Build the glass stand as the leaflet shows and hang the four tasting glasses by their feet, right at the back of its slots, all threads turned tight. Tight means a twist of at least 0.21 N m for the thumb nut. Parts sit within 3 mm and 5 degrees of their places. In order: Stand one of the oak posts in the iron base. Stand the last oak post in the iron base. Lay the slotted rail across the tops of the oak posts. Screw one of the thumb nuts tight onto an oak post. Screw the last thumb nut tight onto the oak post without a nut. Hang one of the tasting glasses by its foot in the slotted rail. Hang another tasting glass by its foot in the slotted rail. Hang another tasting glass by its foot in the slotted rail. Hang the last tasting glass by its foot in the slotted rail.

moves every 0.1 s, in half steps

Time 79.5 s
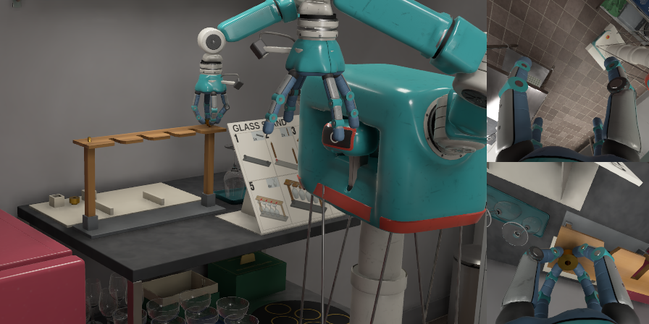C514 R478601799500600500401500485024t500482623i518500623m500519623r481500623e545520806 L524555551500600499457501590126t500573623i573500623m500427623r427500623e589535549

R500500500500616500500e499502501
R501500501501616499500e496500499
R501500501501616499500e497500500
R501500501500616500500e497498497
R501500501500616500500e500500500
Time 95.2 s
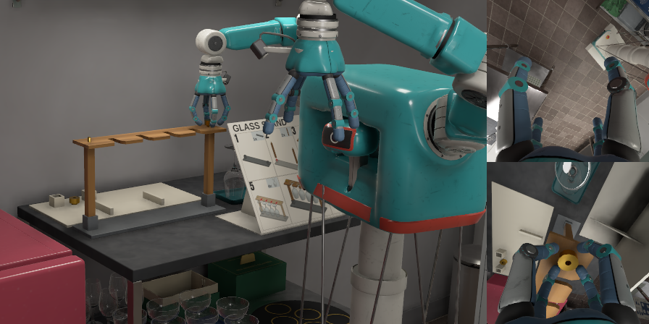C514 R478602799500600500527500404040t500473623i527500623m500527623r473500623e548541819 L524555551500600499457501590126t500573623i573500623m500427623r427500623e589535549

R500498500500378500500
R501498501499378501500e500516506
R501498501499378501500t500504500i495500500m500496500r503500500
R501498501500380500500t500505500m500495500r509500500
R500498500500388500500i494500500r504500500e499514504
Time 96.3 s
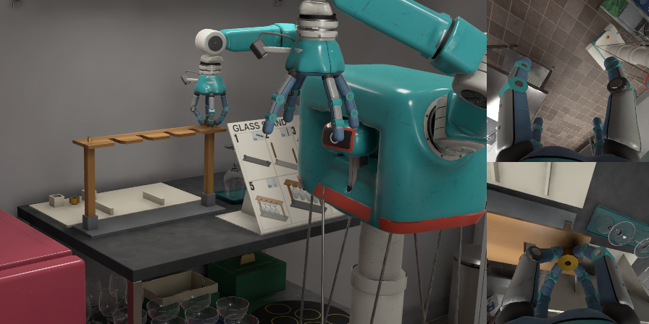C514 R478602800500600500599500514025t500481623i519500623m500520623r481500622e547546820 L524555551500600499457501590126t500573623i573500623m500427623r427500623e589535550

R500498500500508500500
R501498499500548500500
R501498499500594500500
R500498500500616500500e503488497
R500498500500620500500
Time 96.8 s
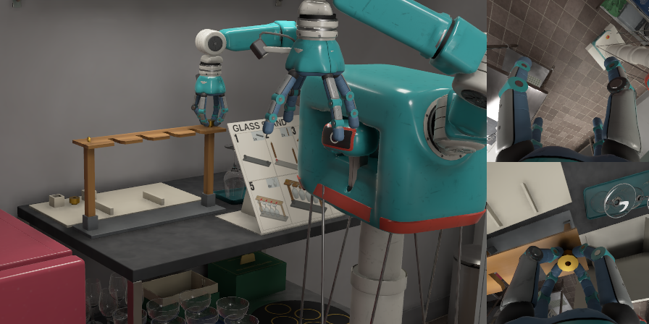C514 R478602799500600500586500449024t500482622i519500622m500519622r481500622e547544820 L524555551500600499457501590126t500573623i573500623m500427623r427500623e589535550

R501498501500622500500e499490496
R501498501501622499500
R500498500501620499500
R500498500500620500500e500486494
R500498500500622500500
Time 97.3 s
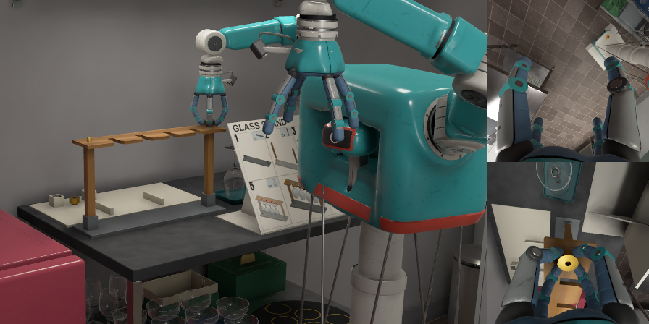C514 R478602800500600500491500400024t500482622i519500622m500519622r481500622e548540818 L524555551500600499457501590126t500573623i573500623m500427623r427500623e589535549

R500498500501622499500
R501498501501622499500e497486494
R501498501500620500500
R503498500500620500500
R503498500501622499500e498484493
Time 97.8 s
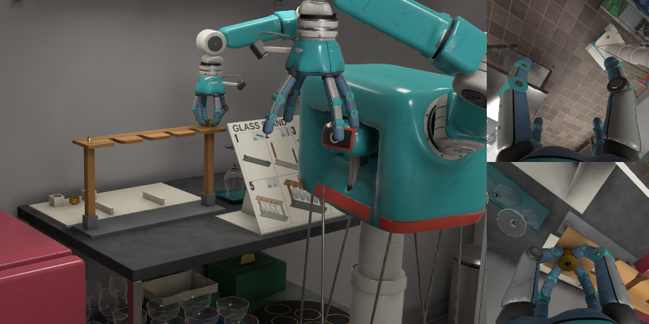C514 R479602799500600500407500464024t500482622i519500622m500519622r481500622e548535816 L524555551500600499457501590126t500573623i573500623m500427623r427500623e589535549

R500498500501622499500
R500498500500620500500
R500498500500620500500
R501498501501622499500e497484492
R501498501501622499500
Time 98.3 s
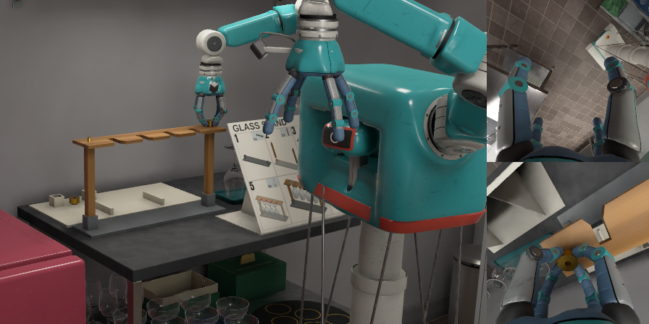C514 R478602799500600500427500569024t500482622i518500622m500519622r481500622e547531814 L524555551500600499457501590126t500573623i573500623m500427623r427500623e589535549

R501498501500620500500
R501498501500620500500
R501498501501620499500
R501498501501622499500e496480487
R501498501500622500500t500505498i492499497m500492497r509499497
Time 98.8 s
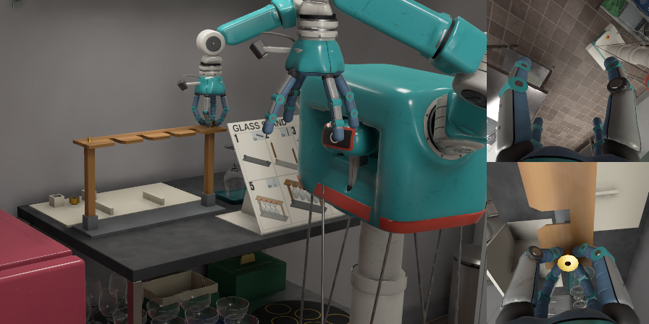C514 R478602799500600500530500595024t500482622i518500622m500519622r481500622e546525810 L524555551500600499457501590126t500573623i573500623m500427623r427500623e589535549

R501500501500622500500t500502499i497500499m500497499r503500499
R503498500501612499500t500499500i501500500m500501500r499500500
R501498499501572499500t500498500i502500500m500502500r498500500
R500500500500518500500t500497500i503500500m500503500r497500500
R501500501499454501500t500496500i504500500m500504500r496500500
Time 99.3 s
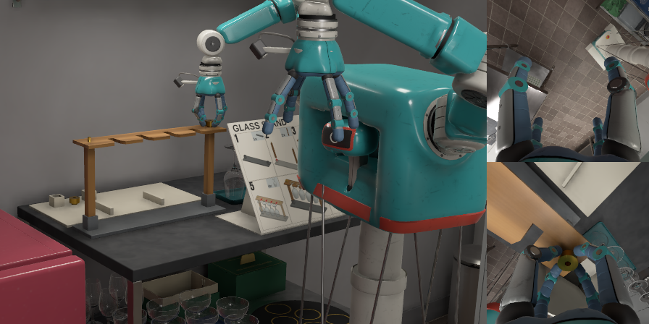C514 R478602799501600500580500559029t500479623i521500623m500521623r479500623e544520807 L524555551500600499457501590126t500573623i573500623m500427623r427500623e589535549

R501498501499406501500t500494500i506500500m500505500r495500500e509526520
R500496500499384501500
R500498500500378500500m500503500r497500500
R500498500500378500500
R500498500499380501500
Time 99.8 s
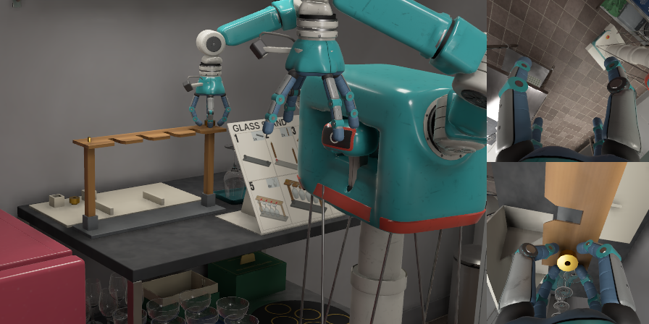C514 R478602799501600500493500600040t500473623i526500623m500526623r474500623e546526811 L524555551500600499457501590126t500573623i573500623m500427623r427500623e589535549

R500498500499380501500e506526517
R501498501500378500500
R501498501500378500500
R500498500499380501500
R501498499499380501500e503522511
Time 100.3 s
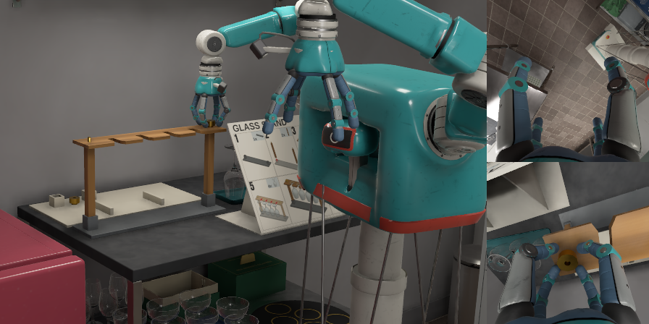C514 R478602799500600500407500538040t500473623i527500623m500527623r473500623e547532815 L524555551500600499457501590126t500573623i573500623m500427623r427500623e589535549

R500496500499378501500
R501498501500380500500
R501498501500380500500
R501498499500380500500e502522510
R500498500500380500500
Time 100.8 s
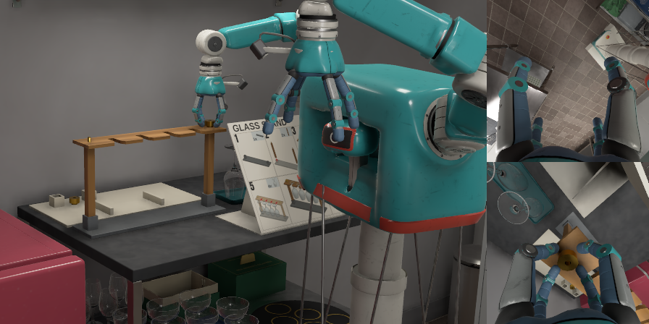C514 R478602799500600500426500433040t500473623i527500623m500527623r473500623e548537817 L524555551500600499457501590126t500573623i573500623m500427623r427500623e589535549

R500498500499378501500
R500496500499380501500
R501496501500380500500e499518507
R501498501500380500500
R500498500499378501500
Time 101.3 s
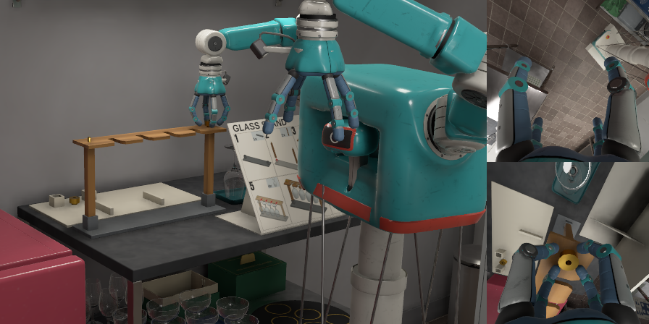C514 R478602800500600500538500408040t500473623i527500623m500527623r473500623e547541819 L524555551500600499457501590126t500573623i573500623m500427623r427500623e589535549

R500498500500378500500
R501498501500380500500e500516506
R500498500499380501500t500503500i497500500m500497500r503500500
R501498501499380501500t500509500i496500500m500496500r504500500
R503498500500388500500t500505500e500516506
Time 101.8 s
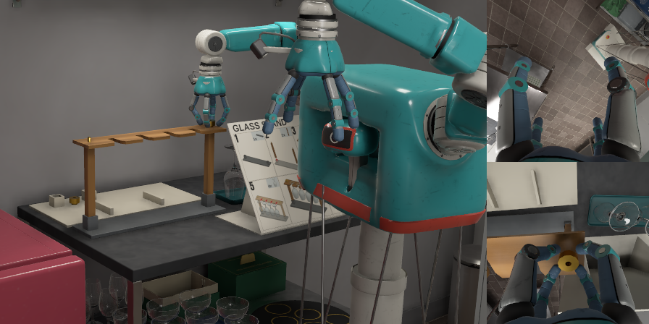C514 R478602800500600500600500493033t500478623i524500623m500524623r476500623e548545820 L524555551500600499457501590126t500573623i573500623m500427623r427500623e589535549

R501498499500430500500t500504500i496500500m500496500r504500500
R500498500500474500500t500503500i496500500m500496500r504500500
Ri496500500m500496500r504500500
Ri496500500m500496500r504500500
Rt500502499i496500498m500496498r504500498
Rt500505497i492500496m500491496r508500496
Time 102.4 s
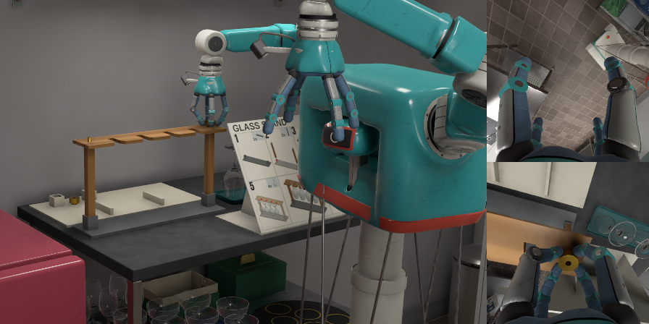C514 R478602799500600500599500514026t500481623i520500623m500521623r480500623e547546820 L524555551500600499457501590126t500573623i573500623m500427623r427500623e589535549

R500498500500508500500t500508496i488500494m500487494r512500494
R500498500500550500500i489500495m500488495r511500495
R501496501500594500500
R503496500500616500500e501488496
R501496499500620500500
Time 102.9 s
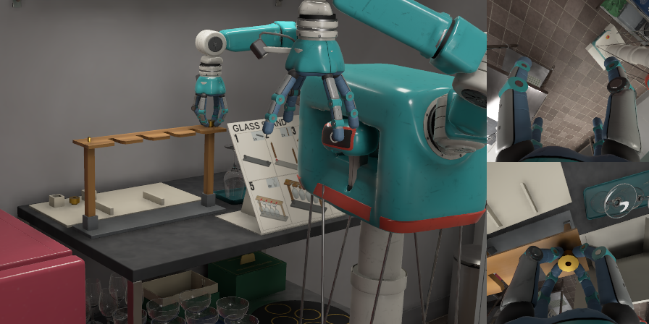C514 R478602799500600500586500448024t500482622i519500622m500520622r481500622e547544820 L524555551500600499457501590126t500573623i573500623m500427623r427500623e589535549

R500496500500620500500
R501498501501620499500e499488496
R501498501501622499500
R500496500500620500500
R500496500500622500500e500486494
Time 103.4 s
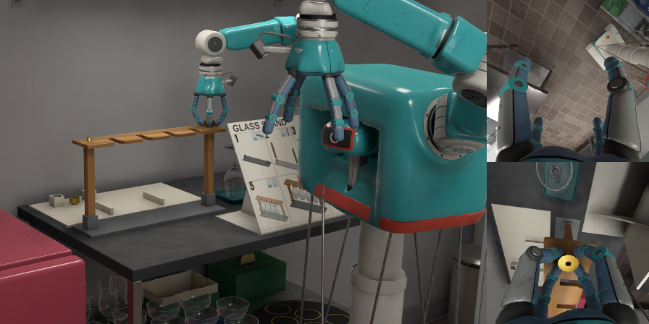C514 R478602800500600500491500400024t500482622i519500622m500520622r481500622e548540818 L524555551500600499457501590126t500573623i573500623m500427623r427500623e589535549

R501498499501622499500
R503498500501620499500
R503498500500620500500e498486493
R500498500500622500500
R500498500500622500500
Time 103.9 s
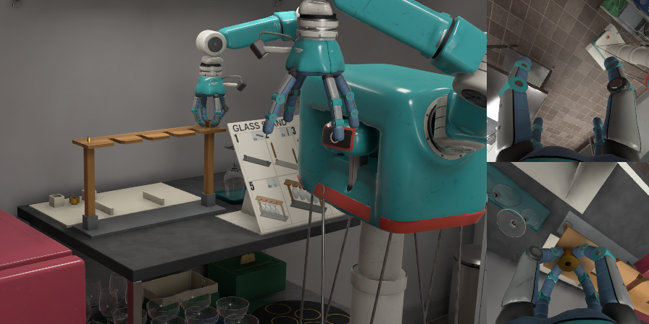C514 R478602799500600500411500454024t500482622i519500622m500520622r481500622e547536817 L524555551500600499457501590126t500573623i573500623m500427623r427500623e589535549

R500498500501620499500e498484493
R500498500501620499500
R500498500500622500500
R500498500500618500500
R500498500500454500500
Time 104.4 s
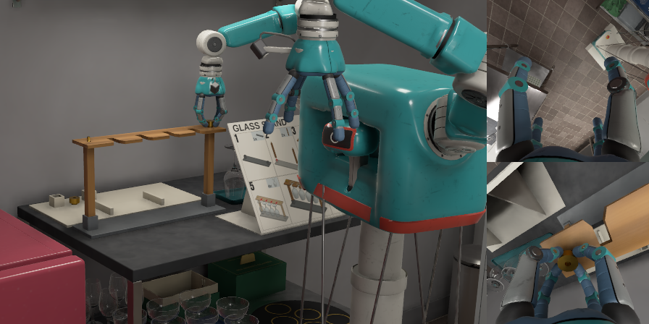C514 R478602799500600500419500559025t500481622i519500622m500520622r481500622e547531814 L524555551500600499457501590126t500573623i573500623m500427623r427500623e589535549

hold
Ri491499496r511499496
hold
hold
R500498500500524500500t500514493i482499491m500480489r520499490
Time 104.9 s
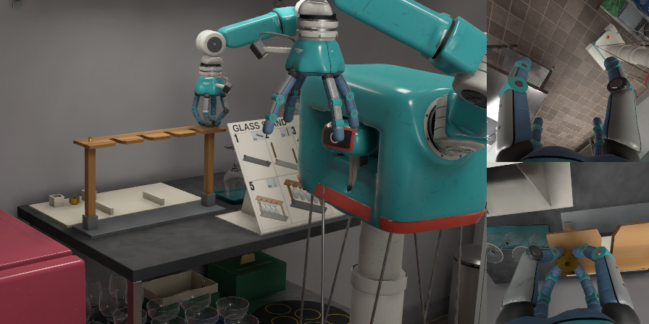C514 R478602799500600500403500523024t500482622i518500622m500519622r481500622e547532815 L524555551500600499457501590126t500573623i573500623m500427623r427500623e589535549

R501498501500548500500t500523486i471499481m500469479r531499479e499498499
R501498501500558500500t500525484i468499478m500467476r533499476
R500498500500556500500i468499478m500467476r533499476
R500498500500536500500i468499478r533499477
R500496500500514500500t500524484i469499478r533499477
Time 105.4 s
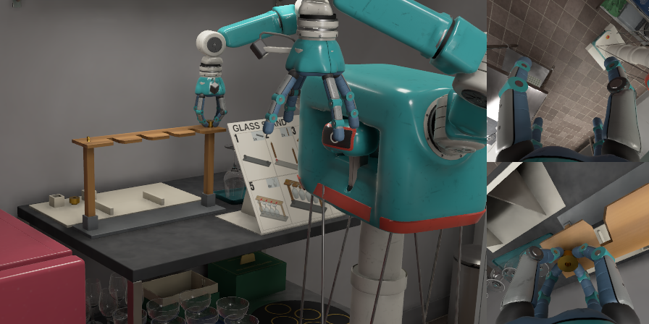C514 R479603799500600500419500559023t500482622i518500622m500519622r481500622e547531814 L524555551500600499457501590126t500573623i573500623m500427623r427500623e589535549

Ri469499478r533499477
Ri469499478r533499476
Rt500519489i475499485m500474484r526499484
Rt500507497i491500496m500490496r510500496
Rt500499500i501500500m500501500r499500500
Rt500498500i502500500m500502500r498500500
R501498501t500497500i503500500m500503500r497500500
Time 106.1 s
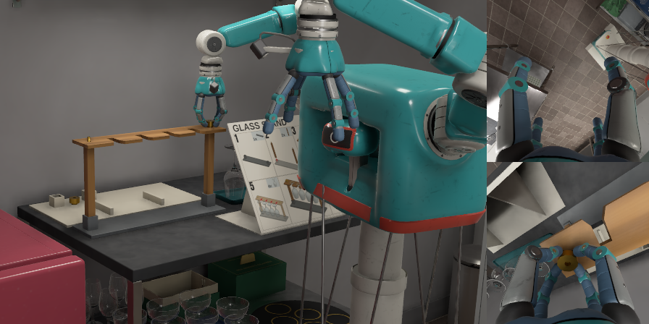C514 R478602799500600500420500560028t500480623i520500622m500521622r479500623e547531814 L524555551500600499457501590126t500573623i573500623m500427623r427500623e589535549

Rt500497500i503500500m500504500r497500500
Rt500494500i506500500m500506500r495500500
Ri505500500
Ri504500501m500503501
R500498500
hold
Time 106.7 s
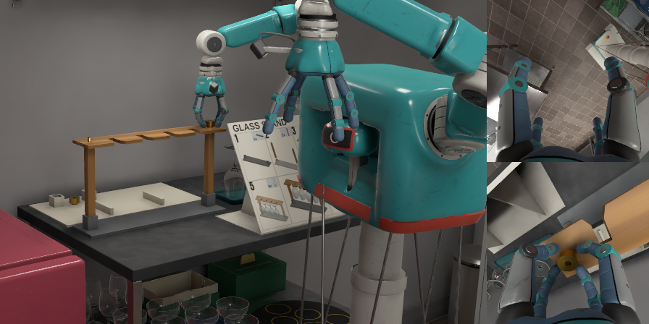C514 R478602799500600500420500560040t500473623i527500623m500527623r474500623e547531814 L524555551500600499457501590126t500573623i573500623m500427623r427500623e589535549

Ri501500500
Rr499500501
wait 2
Rt500497502i504500502m500503501r496500501
Rt500486504i516500504m500513503r484500502
Rt500472504i539500501m500530503r454500498
Rt500461500i558500490m500538501r445500492
Rt500469497i552500488m500537497r451500487
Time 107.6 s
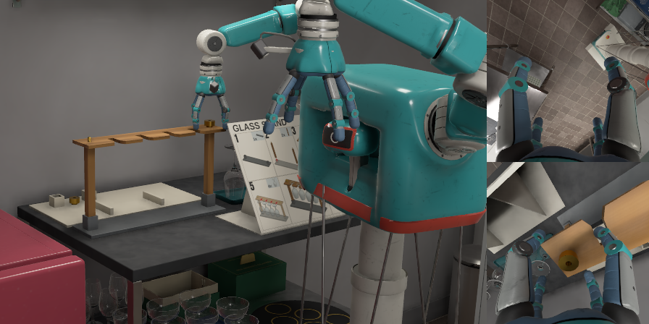C514 R479602799500600500420500560088t500448627i558500626m500549627r437500625e547531814 L525555551500600499457501590126t500573623i573500623m500427623r427500623e589535549

Rt500480496i532500487r472500487
Rt500491497
Ri506500495r494500495
Ri505500496
R501492501500496500500i506500495
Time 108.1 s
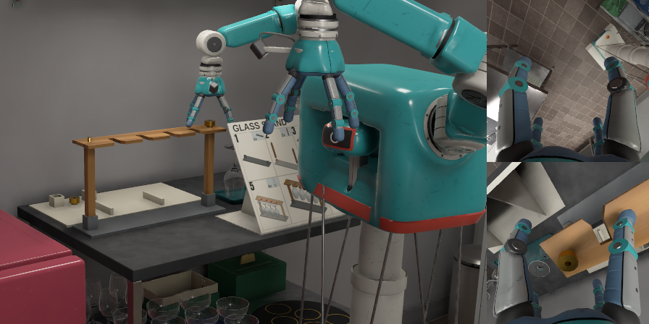C514 R478602799501600500420500560126t500427623i589500615m500572623r410500614e547531814 L524555551500600499457501590126t500573623i573500623m500427623r427500623e589535549

R500480500500486500500
R499470501500470500500t500510500i507500494m500491500r494500495
R497464503500454500500t500513500m500488500r494500495
R494466509500440500500t500512500m500488500
R486474514500430500500t500509500m500489500
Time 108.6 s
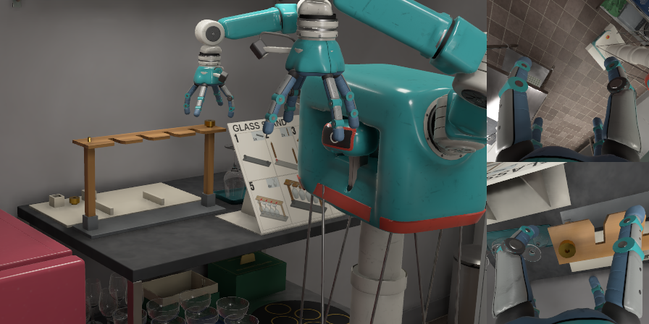C514 R477595801501600500403501525107t500440623i594500611m500560623r404500609e547532814 L524555551500600499457501590126t500573623i573500623m500427623r427500623e589535549

R476482522500422500500t500506500m500489500e482522513
R464486532500418500500t500506500m500489500
R453488543500414500500t500505500m500489500
R444486552500410500500t500506500m500489500
R440484556499410501500t500507500m500489500
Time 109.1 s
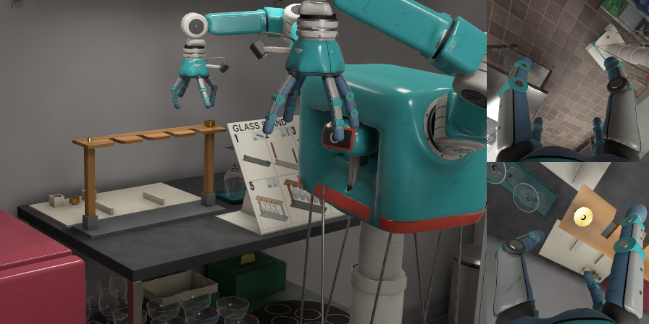C514 R465591811501600500414501449083t500449623i595500610m500545623r404500609e539537817 L524555551500600499457501590126t500573623i573500623m500427623r427500623e589535549

R443484553499412501500t500508500m500488500
R450486549500414500500t500508500m500488500
R455486543501418501500t500508500m500488500
R462488536501424501500t500510500m500494500
R469490529501432501500t500512500m500494500
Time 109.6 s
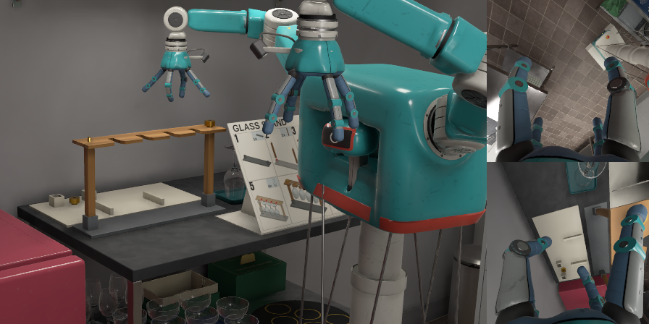C514 R453588823500600500472500404056t500462623i595500610m500531624r404500609e526540817 L524555551500600499457501590126t500573623i573500623m500427623r427500623e589535549

R475492523500446500500t500512500m500496500
R483494517500462500500t500503499m500493498
R490494510501478501500t500511496i499500500m500480492r502500502
Rt500502499i501500499m500497499r500500499
Rt500512497i500500499m500488496r502500501
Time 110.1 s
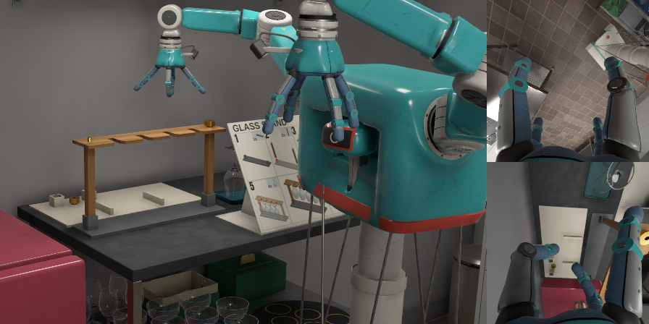C514 R450587826500600501496501400030t500474621i593500612m500517619r405500610e521541816 L524555551500600499457501590126t500573623i573500623m500427623r427500623e589535549

R501498501500500500500t500499502i503500497m500510504r499500499
Ri502500498m500508503
Ri504500496r498500498
Rr497500497 B504500501
Rr497500497 B514500505
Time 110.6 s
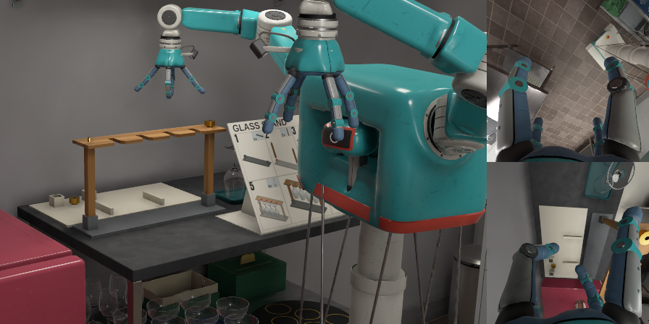C514 R449587826500600500496500400039t500473623i592500612m500526623r407500612e520541816 L524555551500600499457501590126t500573623i573500623m500427623r427500623e588535549

R497500497r497500497 B528500511
B542501520
B551502529
R493498493 L496502493 B556503532
B557503531
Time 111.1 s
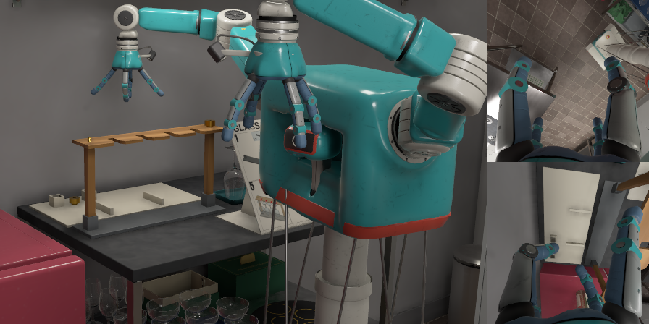C514 R417588806500600500502500400040t500473623i592500612m500526623r408500612e494541803 L508555536501600499452501588126t500573623i573500623m500427623r427500623e574535540

B552504525
B543505519
R505496503 L505496503 B530505510
L508494506 B516506496
hold
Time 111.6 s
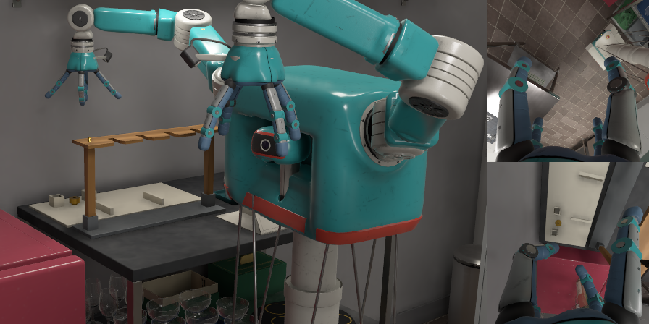C514 R396587791500600501507501400040t500473623i592500612m500526623r408500612e468541790 L501556526501600499447501585126t500573623i573500623m500427623r427500623e566535533

hold
hold
hold
hold
R503498503
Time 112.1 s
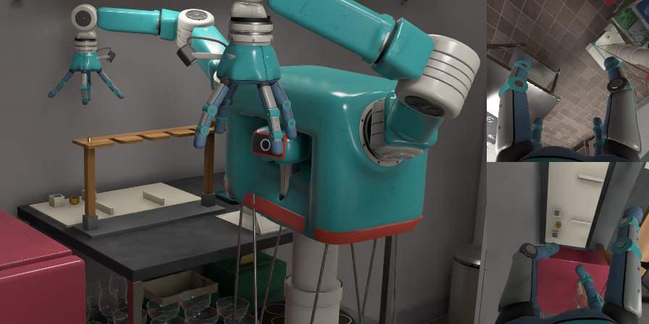C514 R397587792500600501507501400040t500473623i592500612m500526623r408500612e469541790 L500555526501600499448501585126t500573623i573500623m500427623r427500623e564535532

hold
hold
hold
R493516504 B500500500
R485536510500498500500
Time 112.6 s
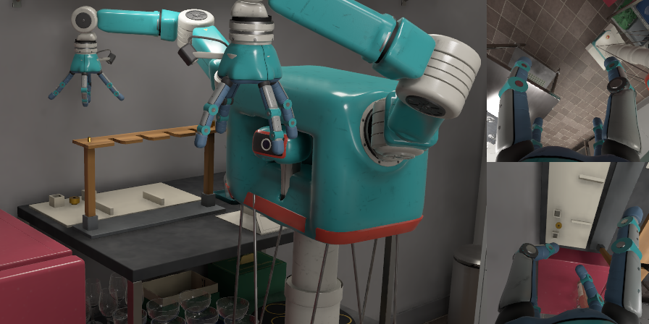C514 R396590793500600501507501400040t500473623i592500612m500526623r408500612e468541790 L500555526500600499448501585126t500573623i573500623m500427623r427500623e564535532

R472560516
R464580520
R461600519
R463610518
R475616513
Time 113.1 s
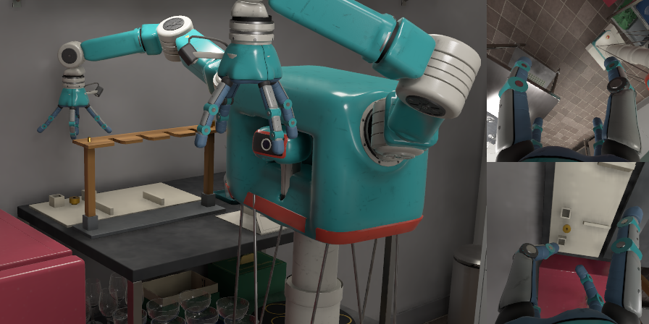C514 R386615797500600500507500400040t500473623i592500612m500526623r408500612e457546786 L500555527501600499448501585126t500573623i573500623m500427623r427500623e564535532

R486616509498500501500
R497610505
R500596503
R503578500
R503564500
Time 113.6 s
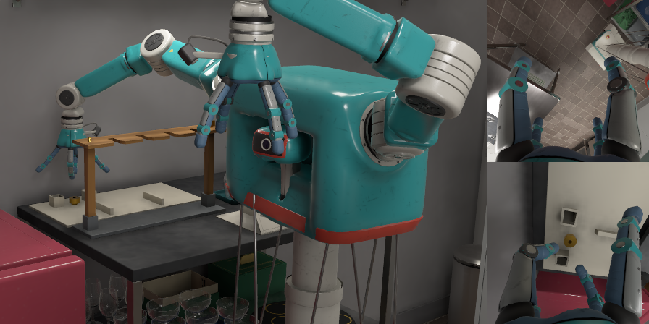C514 R385642798500600500508500400040t500473623i592500612m500526623r408500612e448555783 L500555527501600499448501585126t500573623i573500623m500427623r427500623e564535532

R503546500
R501530502
R501514502
hold
hold
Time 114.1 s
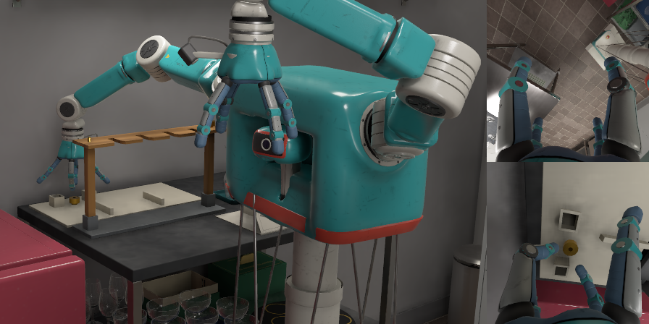C514 R385648798500600500508500400040t500473623i592500612m500526623r408500612e446559782 L500555527501600499448501585126t500573623i573500623m500427623r427500623e564535532

hold
hold
hold
hold
R500496500
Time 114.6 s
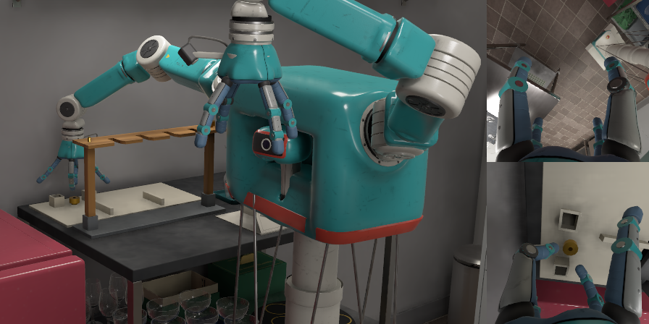C514 R385648798500600500508500400040t500473623i592500612m500526623r408500612e446559782 L500555527501600499448501585126t500573623i573500623m500427623r427500623e564535532

hold
hold
hold
R503510497t500501500m500499500r498500498
R505524493
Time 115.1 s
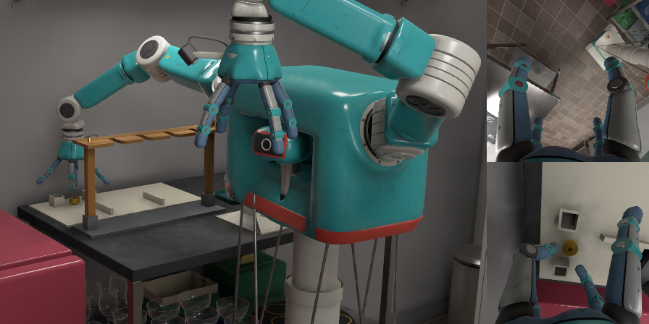C514 R385650798500600500508500400039t500473623i592500612m500526623r408500612e446559782 L500555527501600499448501585126t500573623i573500623m500427623r427500623e564535532

R505534493r496500496
R505538496
R503530500e485514489
R501520502500502500500e487512490
R500508500
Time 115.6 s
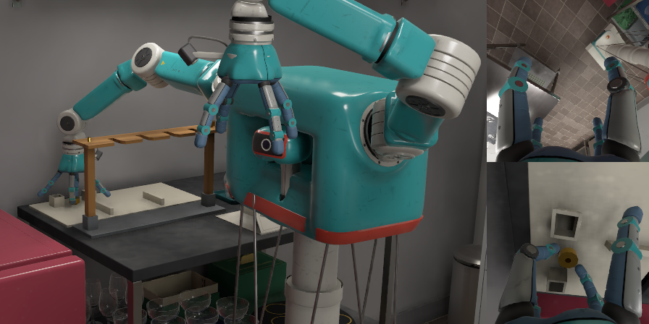C514 R386658797500600500507500400038t500474623i592500612m500525623r408500612e443563780 L500555527501600499448501585126t500573623i573500623m500427623r427500623e564535532

hold
hold
Rt500504500m500496500
Rt500510500m500495500
Rt500508500m500495500
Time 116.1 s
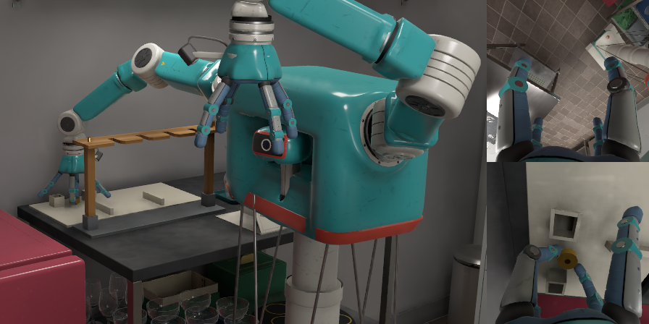C514 R386658797500600500507500400029t500480623i592500612m500522623r408500612e443564780 L500555527501600499448501585126t500573623i573500623m500427623r427500623e564535532

Rm500495500
Rt500501500m500499500
Rt500505498i503500497m500492497r497500497
Rt500509496i501500499m500486494r499500499
Rt500512494i498500502m500482491r502500502
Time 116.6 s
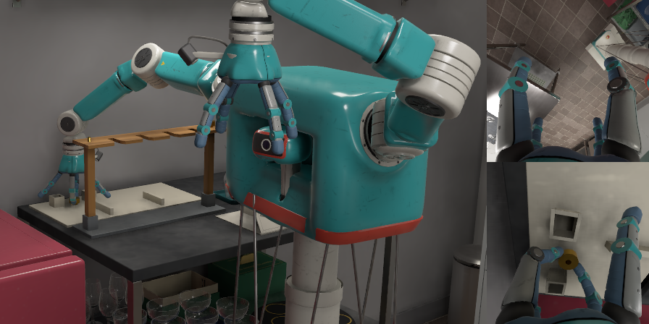C514 R386658797500600500507500400025t500482623i592500612m500520623r408500612e443564780 L500555527501600499448501585126t500573623i573500623m500427623r427500623e564535532

Ri496500503m500483492r504500503
Rt500512494i496500503m500483492r504500503
Ri496500503r504500503
Ri496500503r504500503
hold
R500494500500498500500
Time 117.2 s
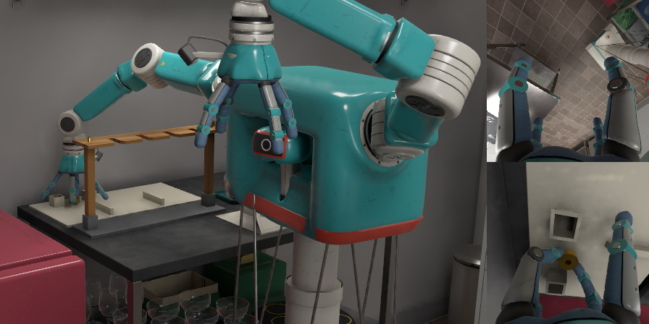C514 R386658797500600500507500400024t500482623i585500617m500520623r415500618e443564780 L500555527501600499448501585126t500573623i573500623m500427623r427500623e564535532

R500480500500494500500
R501460502500488500500
R501434502500478500500
R500414497500468500500
R505400488500460500500
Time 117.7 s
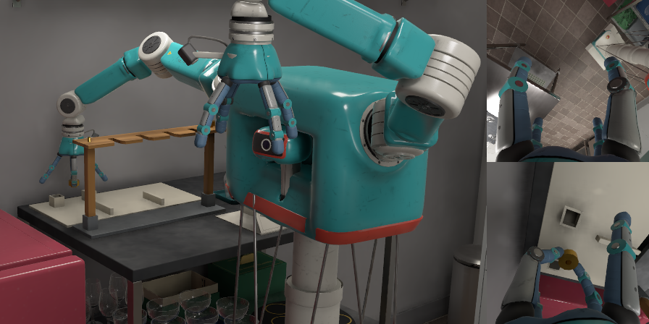C514 R386646797500600500523500403024t500482623i584500618m500520623r416500618e447557782 L500555527501600499448501585126t500573623i573500623m500427623r427500623e564535532

R511398475500454500500
R518404456499448498500
R524412435499446498500
R531418422498444501500
R533424415498440501500
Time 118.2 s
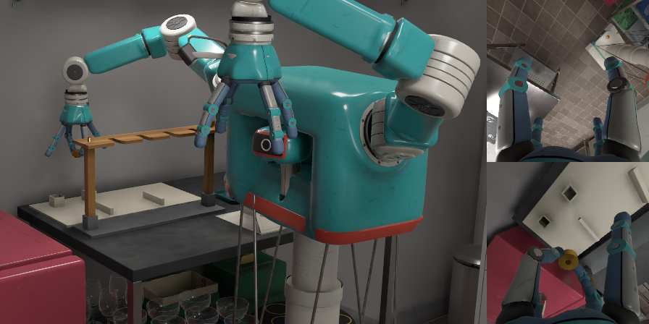C514 R392619781500600500569500428024t500482623i584500618m500520623r416500618e460545787 L500555527501600499448501585126t500573623i573500623m500427623r427500623e564535532

R535426414499440498500
R533426412499440498500
R535428411499440498500
R535428414500440500500
R534432419500442500500
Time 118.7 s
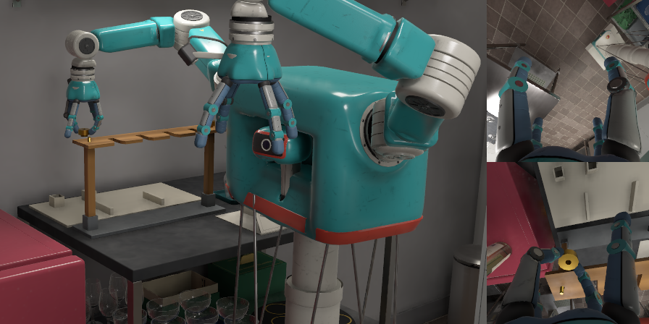C514 R400602760500600501596500471024t500482623i584500618m500520623r416500618e466541789 L500555527501600499448501585126t500573623i573500623m500427623r427500623e564535532

R529438426499446498500
R526448434499448498500
R522458445497452500500
R518474456499458498500
R516490466499462498500
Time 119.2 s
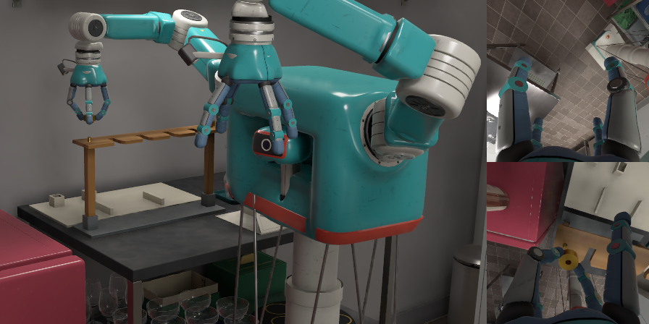C514 R407590742500600500598500521024t500482623i584500618m500520623r416500618e463541788 L500555527501600499448501585126t500573623i573500623m500427623r427500623e564535532

R510506478500472500500
R504514489498484501500
R503510497
hold
R501498502500500500500
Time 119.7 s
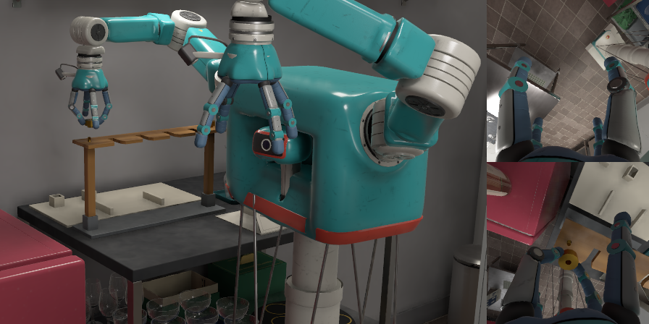C514 R408592740500600500595500532024t500482623i584500618m500520623r416500618e462542787 L500555527501600499448501585126t500573623i573500623m500427623r427500623e564535532

hold
hold
hold
R501500502
R498502501
